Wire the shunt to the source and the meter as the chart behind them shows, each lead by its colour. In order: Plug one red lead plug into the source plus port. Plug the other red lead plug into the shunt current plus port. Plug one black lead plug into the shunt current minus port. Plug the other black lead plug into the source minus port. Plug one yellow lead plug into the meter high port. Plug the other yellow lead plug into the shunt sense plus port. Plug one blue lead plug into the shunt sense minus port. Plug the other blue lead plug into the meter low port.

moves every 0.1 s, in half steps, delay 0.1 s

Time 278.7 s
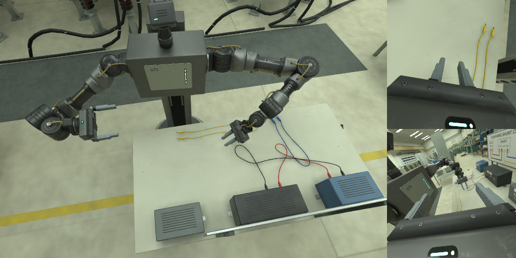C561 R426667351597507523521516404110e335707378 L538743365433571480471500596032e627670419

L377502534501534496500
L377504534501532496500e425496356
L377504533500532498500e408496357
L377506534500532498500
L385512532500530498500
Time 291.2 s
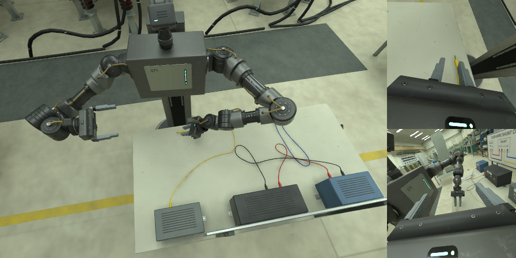C561 R426667351597507523521516404110e335707378 L485745383430569516523501597032e592673365

L494538531500514500500
L493528513500506500500
L497516504
hold
L500500500
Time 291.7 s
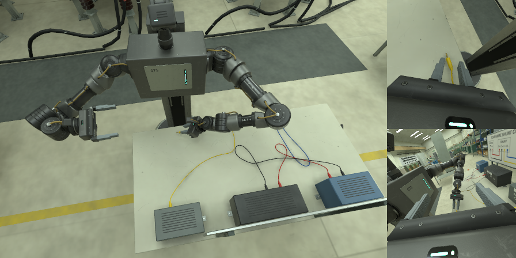C561 R426667351597507523521516404110e335707378 L484752388432569523532500595032e589679364

hold
L498502500
L491518502
L485534505
L484540507
L487532504
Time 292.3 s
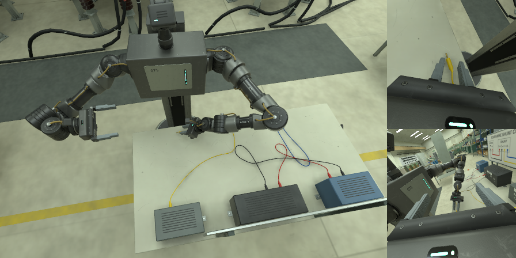C561 R426667351597507523521516404110e335707378 L483756389432569523532500595032e588683363

L493520503
hold
hold
hold
L500500500500500500468
hold
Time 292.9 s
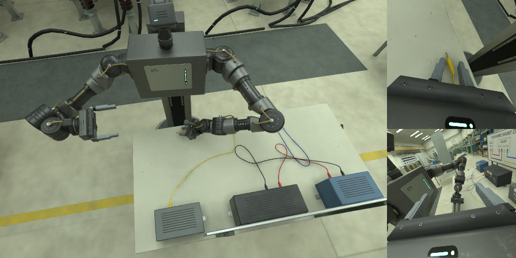C561 R426667351597507523521516404110e335707378 L481759389432569523532500595032e586687363

hold
hold
hold
hold
L502486500500496500500
L505462497500490500500
